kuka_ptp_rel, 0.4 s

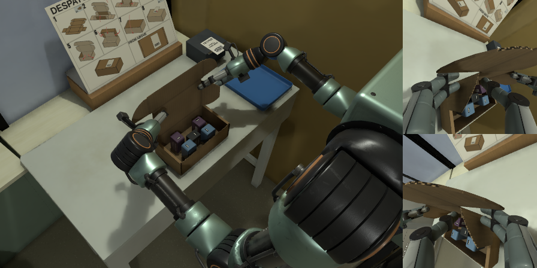R joints 9 1 93 45 -69 83, 584 -92 163, 50 65 -58, 25 -74 -62, 39, tips 0 -29 146, 12 27 147, -12 27 147. L joints 8 6 94 49 -68 84, 582 121 164, 51 -64 -57, -24 -75 62, 37, tips 0 28 146, 12 -27 147, -12 -26 147. Torso joints 761. Base. Camera 72 476 926, 41 -44 -80, -71 -70 3

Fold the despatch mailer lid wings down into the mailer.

R: PTP_REL {A1 2.28, A2 1.42, A3 -2.25, A4 1.13, A5 -0.04, A6 -31.28}
R: GRIP(38.3)
L: PTP_REL {A1 2.10, A2 1.49, A3 -2.40, A4 1.87, A5 0.18, A6 -31.79}
L: GRIP(37.0)
L: SET_middle({middle_x 0.0, middle_y -1.5, middle_z 0.0})
